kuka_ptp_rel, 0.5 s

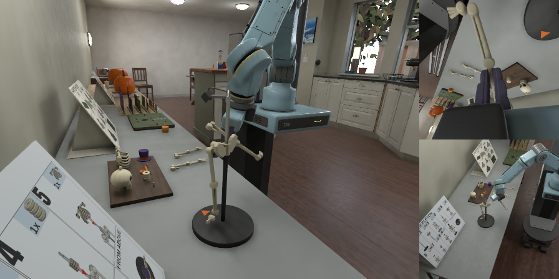R joints 40 50 -12 86 -20 63 -113, 405 -436 178, -26 -1 -97, 73 -65 -19, 7. Torso joints 573. Camera 931 -744 363, -86 40 -31, 41 91 2

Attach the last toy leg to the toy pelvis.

PTP_REL {A1 -17.09, A2 13.91, A3 -16.94, A4 -17.28, A5 -16.74, A6 18.65, A7 18.67}
GRIP(0.0)
